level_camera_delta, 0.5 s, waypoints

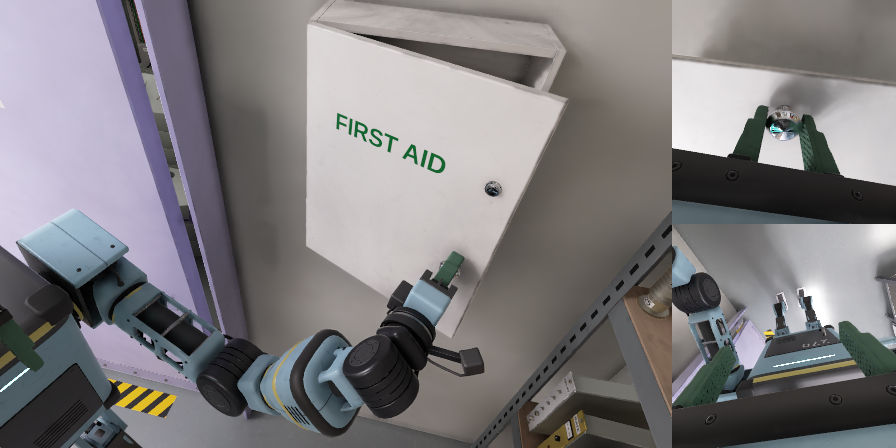R -295 346 125, 0 100 0, -49 0 -87, 110. L 198 439 386, 58 -1 82, -8 99 7, 34. Camera 1823, 4 68 74, 100 -6 0

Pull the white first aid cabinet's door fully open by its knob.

R500500500 L416500438505503499466
